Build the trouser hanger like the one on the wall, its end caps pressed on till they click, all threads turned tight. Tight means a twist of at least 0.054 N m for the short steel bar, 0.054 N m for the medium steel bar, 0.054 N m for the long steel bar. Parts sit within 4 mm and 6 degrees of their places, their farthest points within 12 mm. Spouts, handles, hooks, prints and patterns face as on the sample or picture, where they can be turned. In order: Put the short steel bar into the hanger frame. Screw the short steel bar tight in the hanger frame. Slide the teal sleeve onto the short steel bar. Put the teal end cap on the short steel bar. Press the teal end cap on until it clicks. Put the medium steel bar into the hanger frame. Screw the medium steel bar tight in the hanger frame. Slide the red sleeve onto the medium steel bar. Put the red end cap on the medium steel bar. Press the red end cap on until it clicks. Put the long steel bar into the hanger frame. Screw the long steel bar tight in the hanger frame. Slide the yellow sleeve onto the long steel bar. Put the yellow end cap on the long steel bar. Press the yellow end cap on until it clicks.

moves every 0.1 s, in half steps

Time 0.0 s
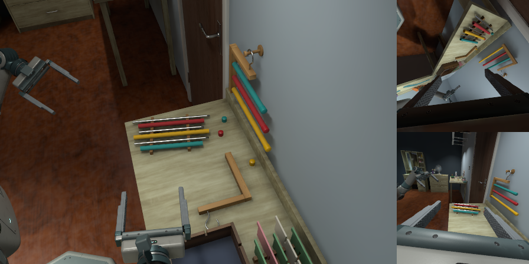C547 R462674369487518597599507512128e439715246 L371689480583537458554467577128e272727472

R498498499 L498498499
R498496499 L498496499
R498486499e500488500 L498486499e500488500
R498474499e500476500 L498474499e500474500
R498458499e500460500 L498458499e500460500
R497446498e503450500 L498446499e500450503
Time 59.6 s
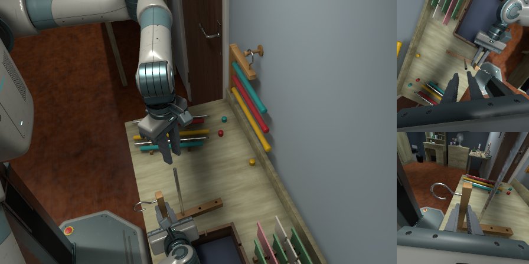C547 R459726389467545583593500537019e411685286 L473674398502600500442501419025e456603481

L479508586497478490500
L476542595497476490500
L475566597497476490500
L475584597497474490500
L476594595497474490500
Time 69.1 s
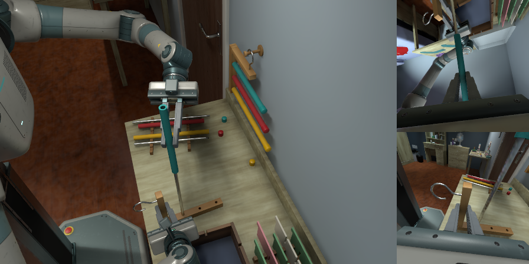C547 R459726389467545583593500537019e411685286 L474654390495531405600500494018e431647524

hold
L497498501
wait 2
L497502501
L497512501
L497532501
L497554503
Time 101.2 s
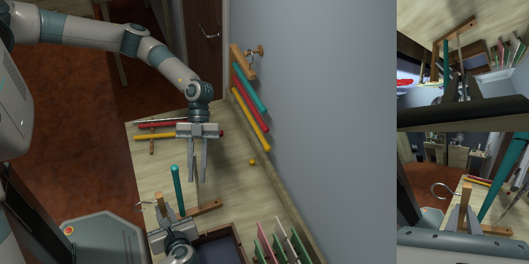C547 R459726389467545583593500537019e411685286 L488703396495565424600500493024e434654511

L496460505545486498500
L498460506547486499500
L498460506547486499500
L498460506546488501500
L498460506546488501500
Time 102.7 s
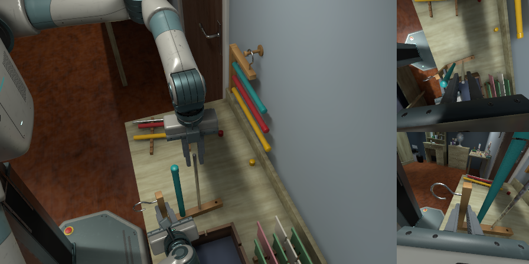C547 R459726389467545583593500537019e411685286 L488683398499600500598501518024e456601477

hold
hold
hold
L496498499
L496498499500500500476
hold
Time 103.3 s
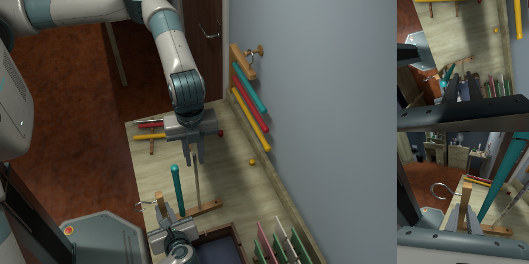C547 R459726389467545583593500537019e411685286 L488683398500600500598500518009e456601476

L498498499
hold
L497498501500506500500
L497498501500526500500
L497498501500554500500
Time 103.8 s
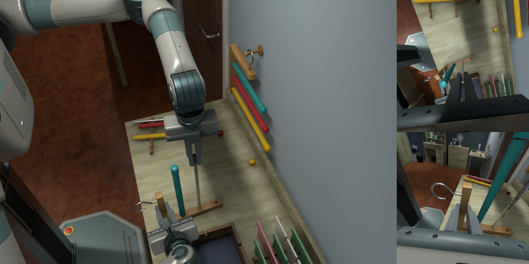C547 R459726389467544583593500537019e411685286 L488683398500600501599500514009e456601476

L497498501500586500500
L497498501500610500500
L497498501500624500500
L497498501500630500500
L497498501500632500500
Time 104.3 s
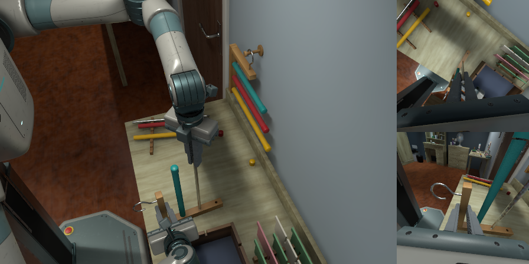C547 R459726389467545583593500537019e411685286 L488683398500600500582500442009e456602476

L497498501500632500500
L497498501500632500500
L497500501500632500500
L496500501500632500500
L496498501500632500500
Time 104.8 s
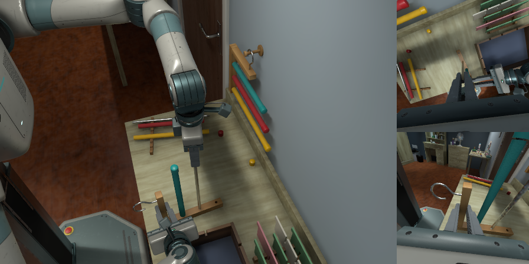C547 R459726389467545583593500537019e411685286 L488683398500600500500500400009e456604476

L496498501500632500500
L497498501500630500500
L497500501500616500500
L497500501500596500500
L497498503498566499500
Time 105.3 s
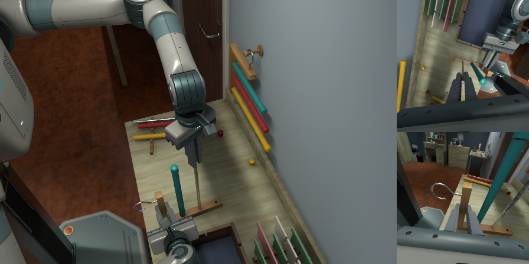C547 R459726389467545583593500537019e411685286 L488683398500600500427500432009e456605476

L497498503498540499510
hold
L497498501
hold
L497498501501496498500
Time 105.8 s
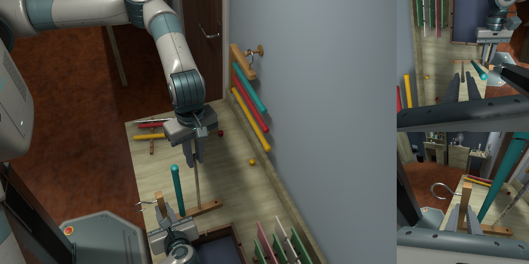C547 R459726389467545583593500537019e411685286 L488683398500600499413500451019e456605477

L497498501501472498500
L497498501500444500500
L497498501500408500500
L497498501500384500500e500492494
L497498501500368500500
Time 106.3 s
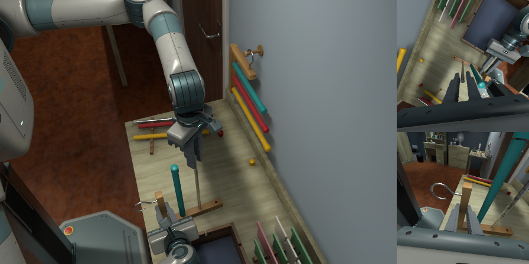C547 R459726389467545583593500537019e411685286 L488683398500600500450500413019e456604477

L497498501500362500500
L497498501500358500500
L497498501500358500500
L497498501499358497500
L497498501499360497500
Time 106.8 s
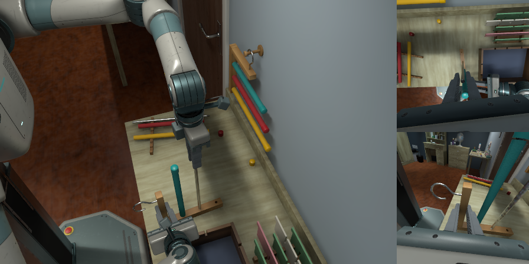C547 R459726389467545583593500537019e411685286 L488683398500600500548500412019e456603476

L497498501498360499500
L497498503500360500500
L497498503500360500500
L497498501500360500500
L496498501500358500500e499488496
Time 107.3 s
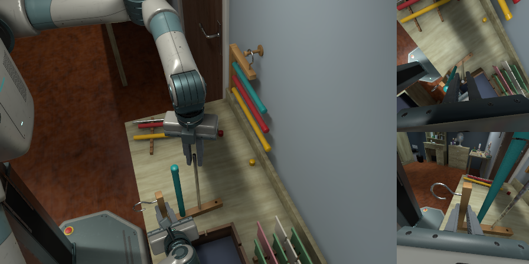C547 R459726389467545583593500537019e411685286 L488683398500600500600500495019e456602476

L497498501500358500500
L497498501501358498500
L497498501499360497500
L497498501499360497500
L497498503498360499500
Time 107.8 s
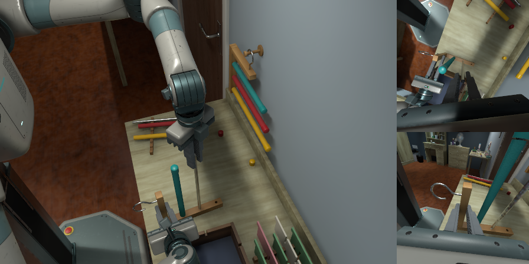C547 R459726389467545583593500537019e411685286 L488683398500600500565500576019e456599476

L497498501500358500500
L497498501500358500500
L496498499500360500500
L497498501500360500500
L497498501500360500500
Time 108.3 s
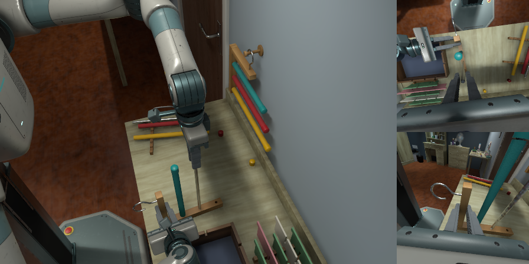C547 R459726389467545583593500537019e411685286 L488683398499600500459500591019e456598475

L497498503501358498500
L497498501501358498500
L496498501500362500500
L497498501498378499500
L497498503500400500500
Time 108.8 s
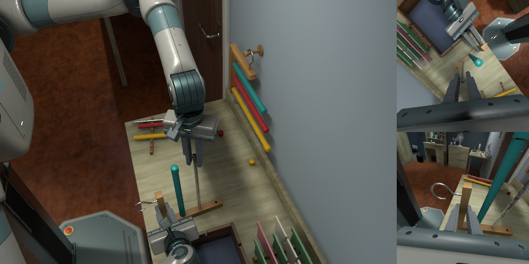C547 R459726389467545583593500537019e411685286 L488683398500600500403500525019e456595475

L499498504500436500500
L497496501500466500500
hold
hold
L497498501
hold
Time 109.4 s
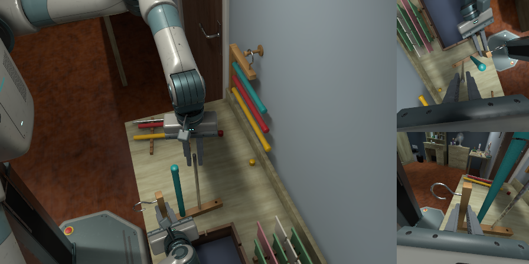C547 R459726389467545583593500537019e411685286 L488683398500600500400500497019e456594474

L497498501500502500481
hold
hold
hold
L497498501500514500500
L497498503500540500500
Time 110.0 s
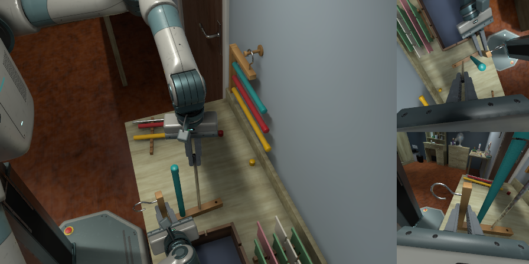C547 R459726389467545583593500537019e411685286 L488683398500600500400500499009e456594474

L497498503500574500500
L497498503500604500500
L497500501500624500500
L497500501500634500500
L497500501500638500500
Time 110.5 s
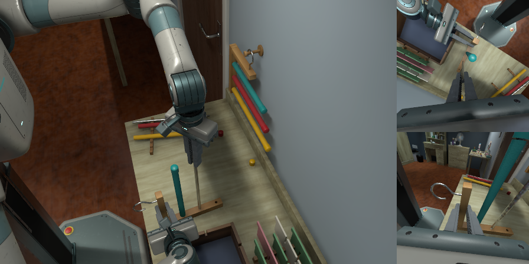C547 R459726389467545583593500537019e411685286 L488683398499600500418500557009e456597475

L497500501500640500500
L497500501500640500500e500510500
L497500501498640499500
L497500501498640499500
L497500501498640499500
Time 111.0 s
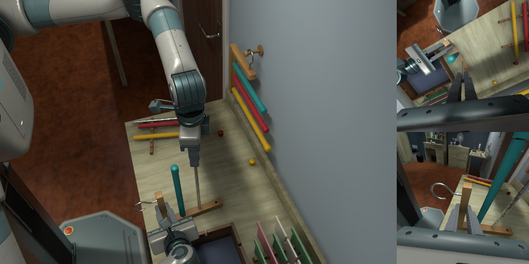C547 R459726389467545583593500537019e411685286 L488683398499600500504500600009e456599475

L497500501498640499500
L497500501498638499500
L497500501498638499500
L497500501500640500500
L498500499500640500500
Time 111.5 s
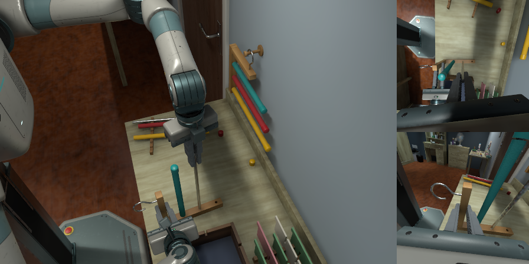C547 R459726389467545583593500537019e411685286 L488683398499600501591500541009e456601476

L498500499500640500500
L497500501500640500500
L497500501498640499500
L497500501498640499500
L497500501500640500500
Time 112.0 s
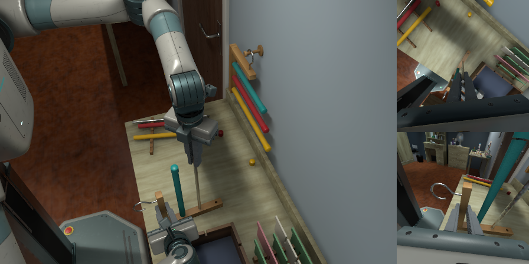C547 R459726389467545583593500537019e411685286 L488683398500600501583500444009e456603476

L497500501500640500500
L497500501500640500500
L497500501500638500500
L497500501500638500500
L497500501500640500500
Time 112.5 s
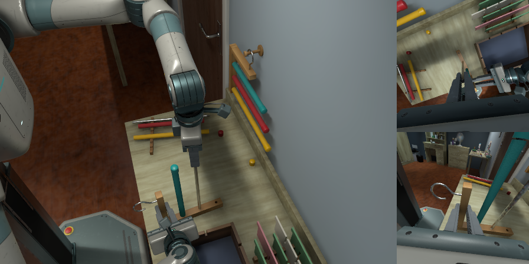C547 R459726389467545583593500537019e411685286 L488683398500600500497500400009e456604476

L497500501500640500500
L497500501500630500500
L497500501500612500500
L497500501500584500500
L497500501500556500500
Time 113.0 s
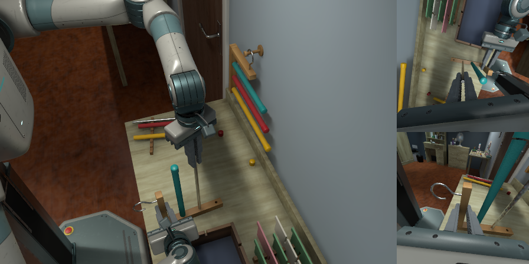C547 R459726389467545583593500537019e411685286 L488683398500600500421500439009e456605477

L497500501500530500510
hold
hold
hold
L497496501501486498500
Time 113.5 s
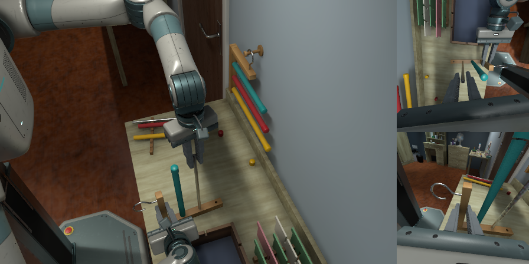C547 R459726389467545583593500537019e411685286 L488683398500600500413500450019e456605476

L497496501501460498500
L497498501500426500500
L497498503498394499500
L497498503498374499500e500496500
L497498503500364500500
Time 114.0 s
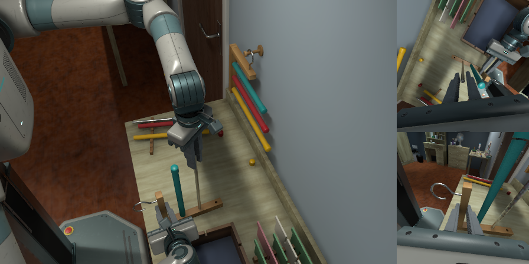C547 R459726389467545583593500537019e411685286 L488683398500600500443500418019e456604477

L497498501500360500500
L498498499500358500500
L497498501500358500500
L497498501498360499500
L497498501499360497500
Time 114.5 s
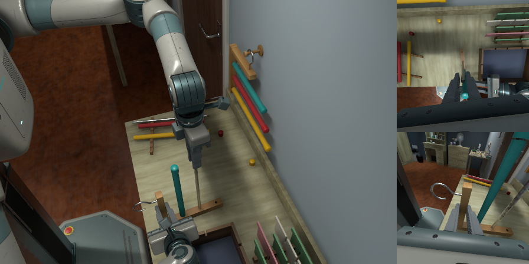C547 R459726389467545583593500537019e411684286 L488683398500600500549500413019e456604476

L497498501501360498500e499492496
L497498501500358500500
L497498501500358500500
L497498501500360500500
L495498503500360500500
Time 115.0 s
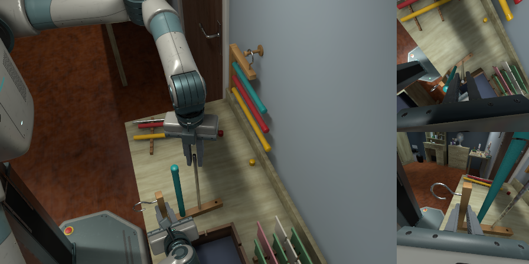C547 R459726389467545583593500537019e411685286 L488683398500600501600500496019e456602476

L495498503498360499500
L497498501499358497500
L497498501501358498500e499488497
L497498501500360500500
L497498501500360500500
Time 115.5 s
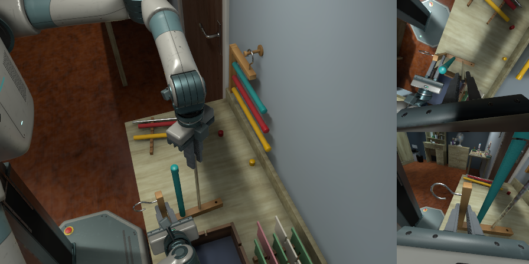C547 R459726389467545583593500537019e411685286 L488683398500600500556500583019e456600476

L497498501500360500500
L497498501500358500500
L497498501501358498500
L497498501501360498500
L497498501501360498500
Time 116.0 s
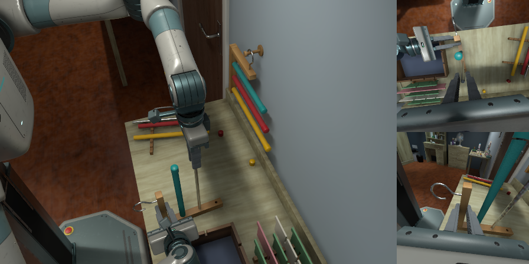C547 R459726389467545583593500537019e411685286 L488683398500600500458500591019e456598475

L497498501500360500500
L497498501498358499500e499486496
L497498501498368499500
L497498501500386500500
L497498503500418500500
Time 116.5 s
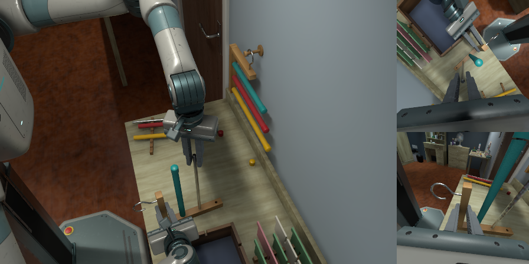C547 R459726389467545583593500537019e411684286 L488683398500600500401500517019e456595475

L497498501500452500500
L497496501
hold
hold
hold
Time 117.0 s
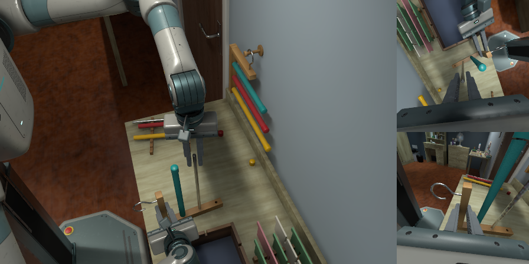C547 R459726389467545583593500537019e411684286 L488683398500600500400500496019e456594474

L497498501500500500481
hold
hold
hold
L497498503500506500500
L497498503500528500500
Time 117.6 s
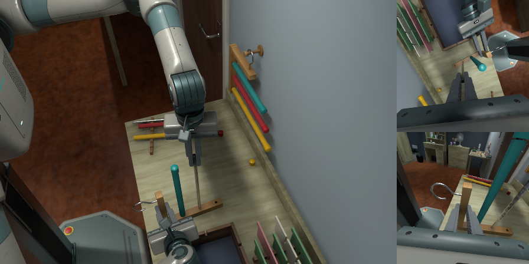C547 R459726389467545583593500537019e411684286 L488683398500600500400500496009e456594474

L497498501500556500500
L497500501500590500500
L497500501500616500500
L497500501500632500500
L497500503500638500500
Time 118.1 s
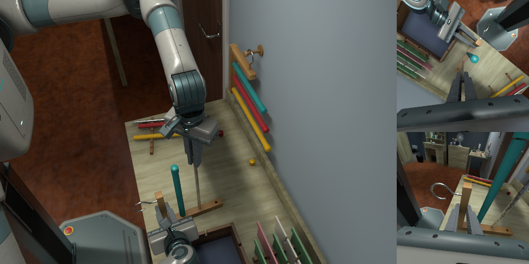C547 R459726389467545583593500537019e411684286 L488683398499600500417499556009e456597475

L497500503501638498500
L497500501501638498500
L497500501500640500500
L497500501500640500500
L497500501498640499500
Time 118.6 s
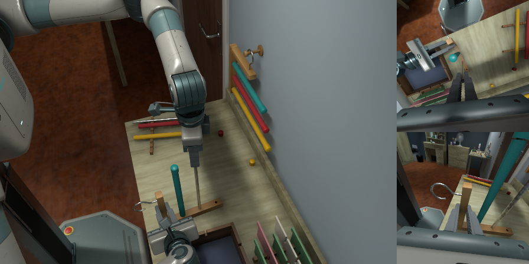C547 R459726389467545583593500537019e411684286 L488683398499600500503500600009e456599475

L497500501498640499500
L497500501498640499500
L497500501498640499500
L498500499498640499500
L498500499498640499500
